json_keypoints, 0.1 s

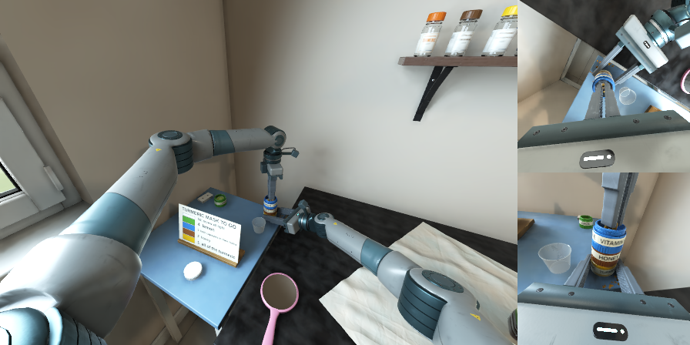R 735 313 18, 20 92 -34, 98 -21 0, 57. L 736 313 116, 0 0 -100, -77 -64 0, 7. Base. Camera 136 45 616, 76 41 -51, 48 -88 0
{"right": {"points": [710.8, 202.8, 58.9, 697.4, 321.0, 17.7, 772.2, 304.7, 17.7]}, "left": {"points": [736.1, 313.0, 236.2, 725.5, 304.2, 116.2, 746.0, 321.1, 116.1]}, "base": [0.0, 0.0, 0.000]}

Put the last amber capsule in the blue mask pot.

{"right": {"points": [710.9, 202.9, 58.7, 702.6, 319.9, 17.2, 767.2, 305.8, 17.1]}, "left": {"points": [736.3, 313.5, 232.8, 725.5, 304.3, 112.8, 746.6, 321.9, 112.7]}, "base": [-0.1, 0.0, 0.000]}
